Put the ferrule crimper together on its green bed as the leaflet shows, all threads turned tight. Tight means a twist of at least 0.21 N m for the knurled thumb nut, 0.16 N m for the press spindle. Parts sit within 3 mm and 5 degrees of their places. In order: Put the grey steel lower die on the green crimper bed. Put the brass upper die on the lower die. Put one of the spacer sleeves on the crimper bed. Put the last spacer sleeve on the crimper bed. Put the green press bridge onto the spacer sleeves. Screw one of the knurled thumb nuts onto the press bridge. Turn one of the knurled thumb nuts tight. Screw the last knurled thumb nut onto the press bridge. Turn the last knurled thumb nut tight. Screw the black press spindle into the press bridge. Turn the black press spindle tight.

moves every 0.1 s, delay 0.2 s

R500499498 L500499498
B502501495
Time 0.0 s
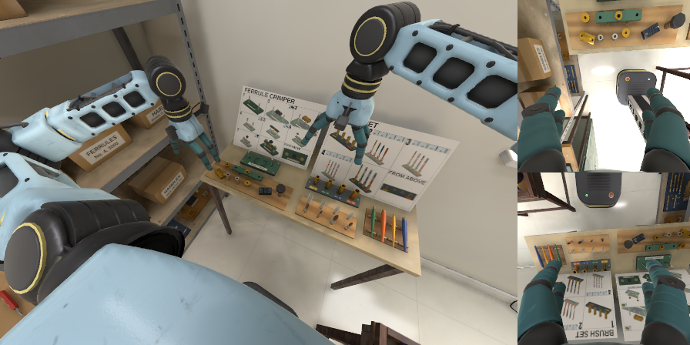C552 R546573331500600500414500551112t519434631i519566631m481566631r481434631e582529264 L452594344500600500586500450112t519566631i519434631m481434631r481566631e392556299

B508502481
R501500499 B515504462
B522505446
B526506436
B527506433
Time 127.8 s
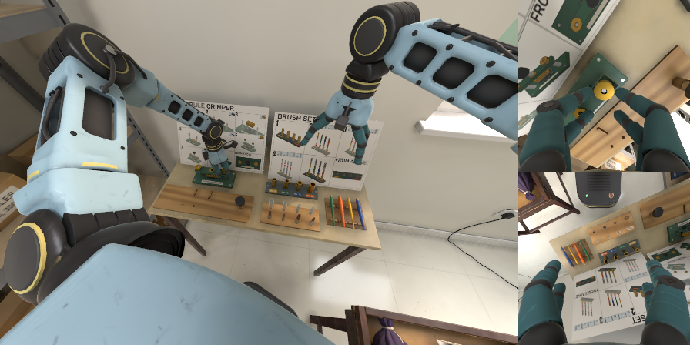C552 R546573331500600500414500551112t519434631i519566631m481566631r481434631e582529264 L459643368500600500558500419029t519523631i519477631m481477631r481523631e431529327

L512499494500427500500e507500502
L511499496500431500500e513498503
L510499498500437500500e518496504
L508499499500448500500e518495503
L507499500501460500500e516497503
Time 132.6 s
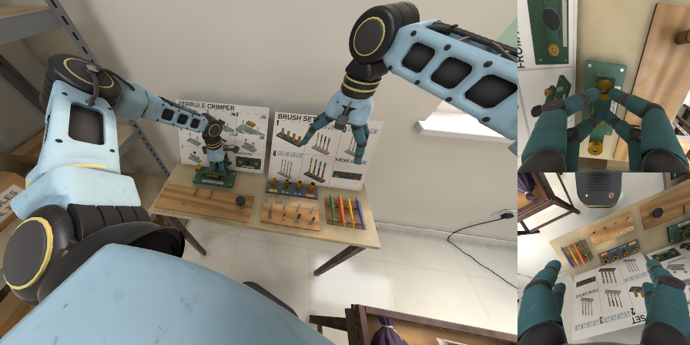C551 R546573332500600500414500551112t519434631i519566631m481566631r481434631e582529266 L459643372501600501489501401010t518514628i519487628m481495630r481505630e422538327

L509509506500568501500t500483493i500527486m500530479r500470479e518502508
L510509504500567501500t500482492i500528485m500531478r500469478e515504507
L511509503501567501500i500529484m500531477r500468477e513505506
L511509501501567501500t500481491i500530483m500532476r500468476e512504505
L511509499501567501500t500480491i500530482m500533475r500467475e512504505
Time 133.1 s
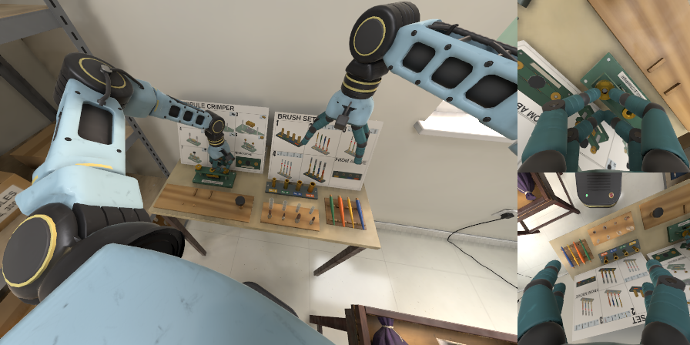C551 R546573332500600500414500551112t519434631i519566631m481566631r481434631e582529266 L461643375501600499416500446010t518514628i519488628m481496630r481505630e426539329

L511509497501567500500t500479490i500531481m500534474r500466474e513501505
L510509496501567500500t500478489i500532480m500535472r500465473e510502504
L509509494501568500500t500477489i500532479m500535471r500465472e507502503
L508509492501568500500e504503502
L507509491501568499500e501503501
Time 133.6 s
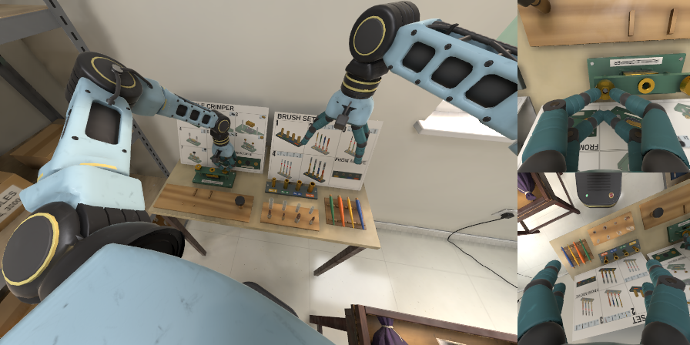C551 R546573332500600500414500550112t519434631i519566631m481566631r481434631e581529266 L464643376500600499405500530010t519515629i519489628m481496630r481505630e430539330

L505509490500568499500e498504500
L504509489500568499500e499501500
L502509489500568499500e499501500
L500509489500564499500e497503500
L498509490500557499500e494505499
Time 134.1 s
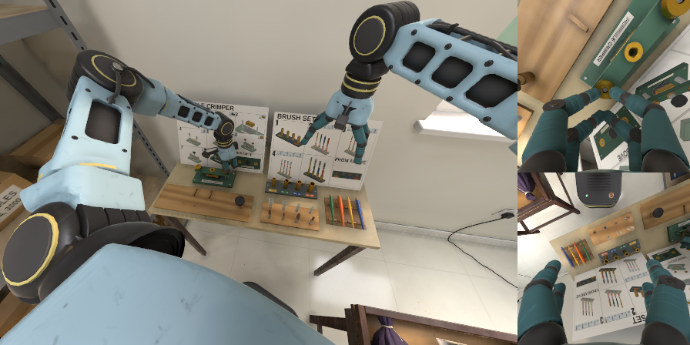C551 R546573332500600500414500551112t519434631i519566631m481566631r481434631e581529266 L467643373499600500461500592010t520515629i519488628m481496630r481505630e430538330

L496509493499543499500e493507499
L496509496499527499500e495505499
L495509498
hold
hold
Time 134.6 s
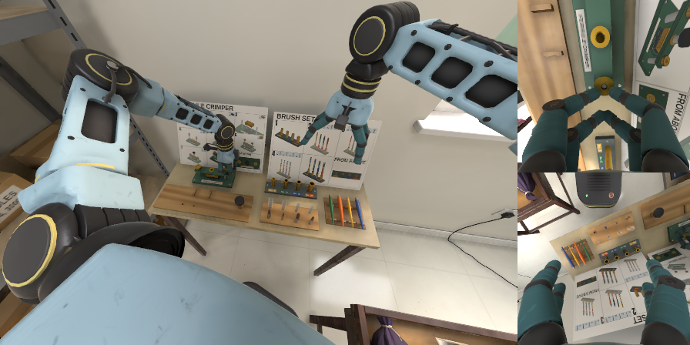C551 R545573332500600500414500551112t519434631i519566631m481566631r481434631e581529266 L468643370499600501524500597010t520514628i519488628m481496630r481505630e428537330

L494509501
hold
L494504501t499481491i500530482m500531476r500468476
L494495501t499493497i500515493m500513490r500487490
L495489499500496499500t499507502i500494502m500488500r500511500
L496485495500487499500t499513503i500486503m500479501r500521501
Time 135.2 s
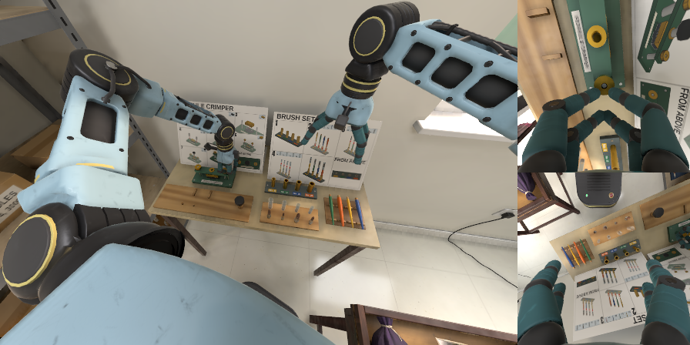C551 R545573332500600500414500551112t519434631i519566631m481566631r481434631e581529266 L468643369499600500530500595009t520513628i519488628m481496630r481505630e427537330

L501485488501472500500t500515503i500485502
L507490478500456500500t500509502i500488502
L511495473500442500500t500503500i500495500e510483499
L512498471500434500500m500497500
L512499471500430500500t500499500
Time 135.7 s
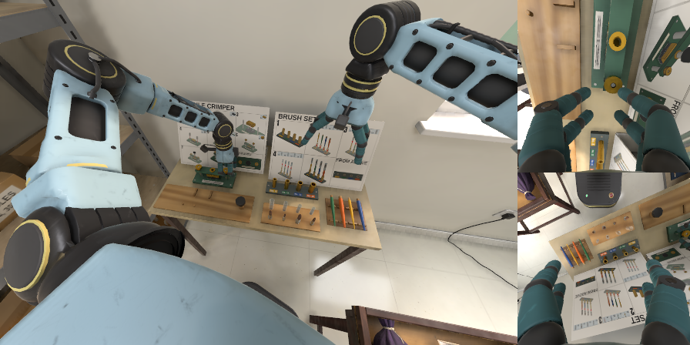C552 R546573331500600500414500551112t519434631i519566631m481566631r481434631e582529264 L469639365500600500501500600037t519527631i519474631m481476631r481524631e426534326

L511500470500429500500
L510500469499428500500e512488500
L511499468499428500500e505493499
L512501469500427500500e502499500
L512504469500428500500e503502502
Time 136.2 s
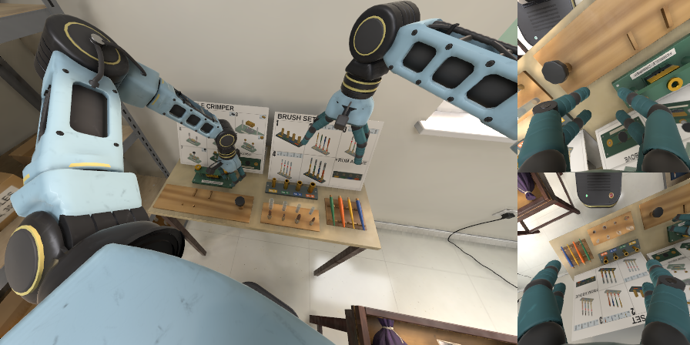C552 R545573331500600500414500550112t519434631i519566631m481566631r481434631e582529264 L473639354500600501421500562036t519526631i519474631m481474631r481526631e431527326

L512506470500428500500e502506503
L512506470500428500500e502504503
L511504470500428500500e504505503
L511501470500430499500e500505502
L510500473500439499500e501505502
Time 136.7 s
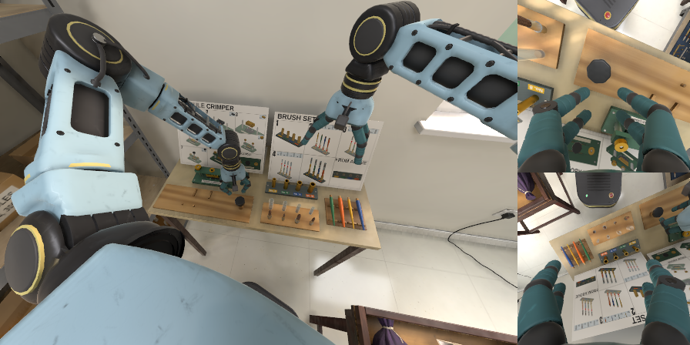C552 R546573331500600500414500551112t519434631i519566631m481566631r481434631e582529264 L478641343499600500404500472036t519526631i519474631m481474631r481526631e432526326

L508499479500453499500
L505499486500468500500
hold
L501500496500492500500
hold
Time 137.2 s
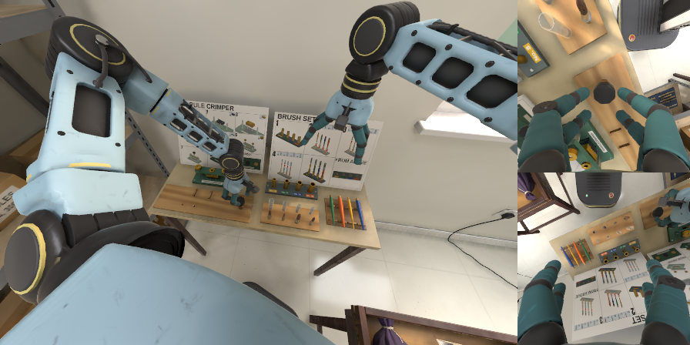C552 R546573331500600500414500551112t519434631i519566631m481566631r481434631e582529264 L481641335500600500441500419036t519526631i519474631m481474631r481526631e433527327

hold
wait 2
L500503498
L501507499
L501512499
L501515499
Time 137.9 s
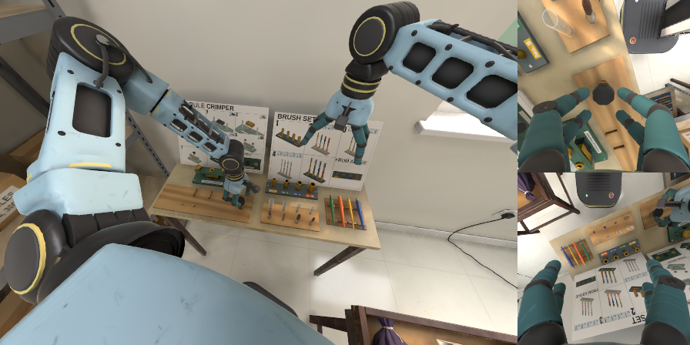C552 R545573331500600500414500551112t519434631i519566631m481566631r481434631e582529264 L481641335500600500447500415036t519526631i519474631m481474631r481526631e433527327

L500516499
L500516498
L500513498
L500509499
hold
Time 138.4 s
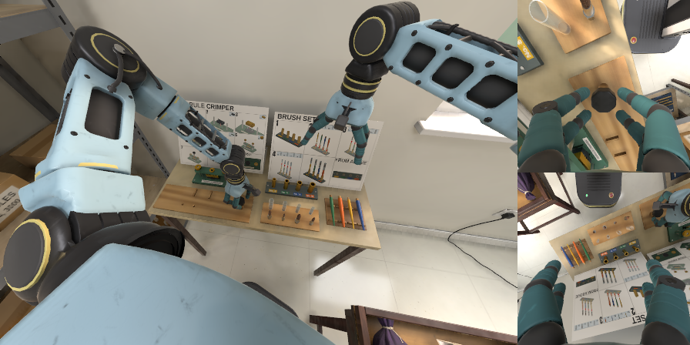C552 R545573331500600500414500551112t519434631i519566631m481566631r481434631e582529264 L481647335500600500447500415036t519526631i519474631m481474631r481526631e436531329

hold
hold
hold
Lt500494499i500505500m500505500r500495500
hold
Lt500494500
